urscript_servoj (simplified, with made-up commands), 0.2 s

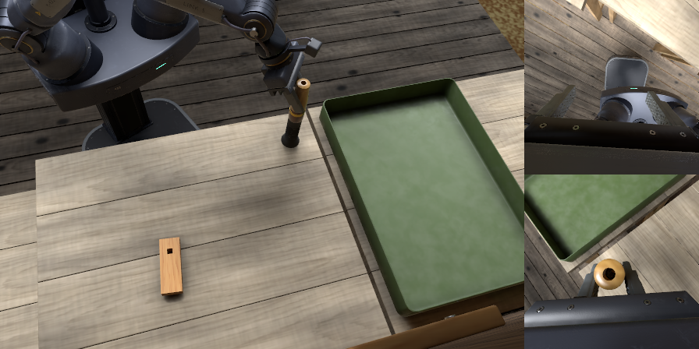R joints -45 60 -12 55 -11 48 9, 602 186 173, 43 26 -87, 53 -85 1, 34. L joints -18 -2 9 90 -18 101 25, 325 193 357, 0 0 -100, 0 -100 0, 110. Torso joints 532. Base. Camera 968 -289 904, -33 34 -88, 64 77 6
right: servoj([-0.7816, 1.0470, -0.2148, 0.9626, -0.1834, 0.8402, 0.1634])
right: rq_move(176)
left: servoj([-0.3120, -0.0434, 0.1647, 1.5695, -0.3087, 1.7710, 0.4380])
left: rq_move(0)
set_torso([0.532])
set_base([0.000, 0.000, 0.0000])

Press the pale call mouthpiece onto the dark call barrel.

right: servoj([-0.7804, 1.0472, -0.2140, 0.9601, -0.1829, 0.8416, 0.1622])
right: rq_move(254)
left: servoj([-0.3118, -0.0431, 0.1644, 1.5703, -0.3087, 1.7699, 0.4378])
set_base([0.000, 0.000, 0.0001])
